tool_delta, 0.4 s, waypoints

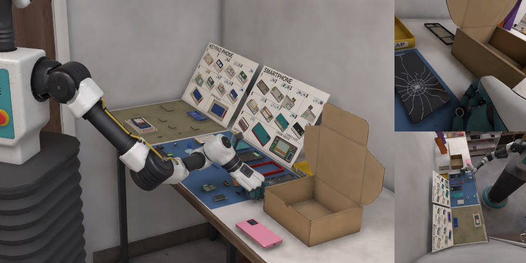R 207 958 1786, 18 94 28, 84 0 -54, 9, tips 18 30 106, 18 64 108, 6 43 74, -10 40 66, -21 39 59. Base. Camera 956, 0 38 93, 100 -1 0

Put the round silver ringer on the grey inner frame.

R500501500500500500496t500505500i501495500m500500500r500500500l500500500 B500500500
